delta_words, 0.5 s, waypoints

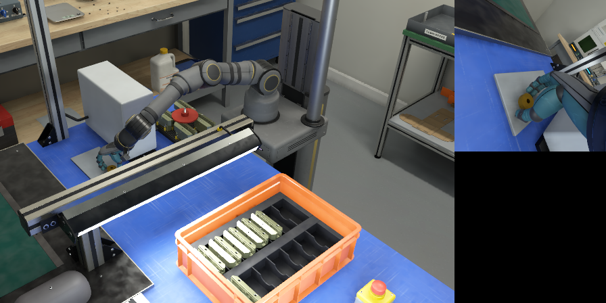R -345 1027 1283, -1 100 4, -95 -2 32, 42, tips 13 12 104, 18 66 105, 4 67 105. Base. Camera 1051, 2 59 80, 100 -3 0

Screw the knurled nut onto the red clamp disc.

R down 1 close 24t500513500i500487500m500487500 B500500500
